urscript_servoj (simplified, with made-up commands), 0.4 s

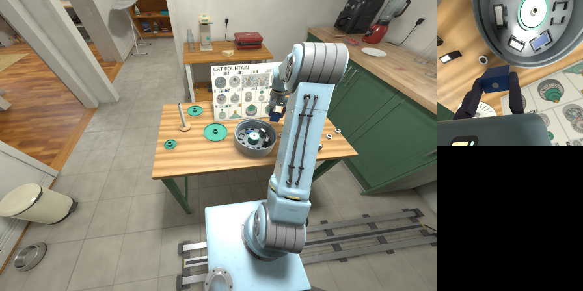R joints 15 35 -5 88 -20 81 -22, 551 -161 1000, -19 7 -98, 37 93 -1, 45. Torso joints 511. Base. Camera 14 175 1490, 60 -7 -80, -12 -99 0
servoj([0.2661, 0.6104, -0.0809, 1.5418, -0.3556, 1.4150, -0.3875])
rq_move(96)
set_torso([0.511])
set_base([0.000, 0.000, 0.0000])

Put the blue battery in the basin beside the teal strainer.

servoj([0.1331, 0.5969, 0.0019, 1.6270, -0.3918, 1.3316, -0.4252])
rq_move(128)
